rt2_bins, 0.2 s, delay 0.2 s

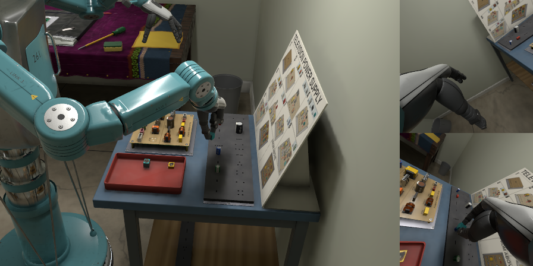R 583 -208 91, 0 0 -100, 64 77 0, 2, tips 15 35 124, 16 60 125, 6 45 63. L 470 261 169, 0 0 -100, -100 0 0, 96, tips 15 12 123, 21 -106 124, 4 -106 125. Base. Camera 455 -1037 654, 10 82 -56, 99 -11 2

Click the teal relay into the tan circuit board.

0 113 135 127 128 129 182 255 128 128 128 128 128 128 128 128 128 128 128 128 128 128 128 0 128 128 128 128 128 128 128 128 128 128 128 128
